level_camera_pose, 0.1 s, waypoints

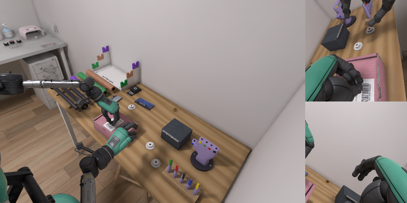R -65 608 479, 47 63 62, 39 -78 49, 52, tips 15 13 124, 24 80 125, 6 80 125, -10 40 66, -21 39 59. L -174 666 594, -1 100 -9, -98 1 20, 0, tips 17 -46 123, 24 -58 125, 6 -51 124, -10 -42 60, -21 -40 55. Base. Camera 761, 3 66 75, 100 -5 0
R484652370547563562539422549052t500500500i500500500m500500500r500500500l500500500 L457667398499600491402501520000t500500500i500500500m500500500r500500500l500500500 B500500500

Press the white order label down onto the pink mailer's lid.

Rr500500499 L456670398499600491402500519000t498500500l500500499
